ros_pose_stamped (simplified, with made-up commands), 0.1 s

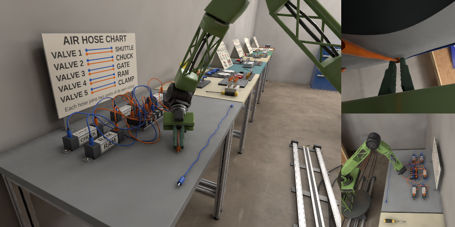R 702 168 10, -37 79 -50, -91 -42 0, 11. Base. Camera 472 704 371, 41 -83 -37, -90 -44 1
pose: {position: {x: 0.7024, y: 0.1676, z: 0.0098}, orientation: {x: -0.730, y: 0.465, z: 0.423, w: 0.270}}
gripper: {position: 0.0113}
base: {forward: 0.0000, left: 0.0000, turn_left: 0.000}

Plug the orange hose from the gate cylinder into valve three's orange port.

pose: {position: {x: 0.7025, y: 0.1678, z: 0.0190}, orientation: {x: -0.737, y: 0.461, z: 0.418, w: 0.262}}
gripper: {position: 0.0004}
base: {forward: 0.0000, left: -0.0001, turn_left: 0.000}
